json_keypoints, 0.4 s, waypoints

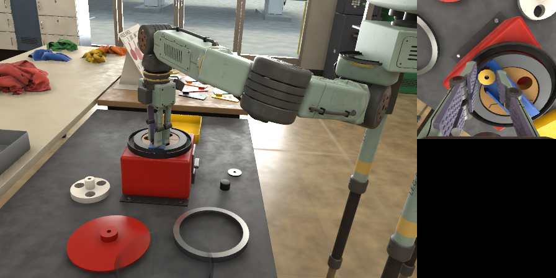R 712 -21 177, 0 0 -100, 75 -66 0, 27. Base. Camera 568 794 554, 1 -91 -42, -100 -4 6
{"arm": {"points": [711.1, -20.9, 297.5, 693.8, -5.6, 177.4, 729.3, -36.5, 177.5]}, "base": [0.0, 0.0, 0.000]}

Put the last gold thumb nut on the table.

{"arm": {"points": [711.4, -21.6, 297.8, 712.6, 7.1, 177.7, 710.8, -50.9, 177.9]}}
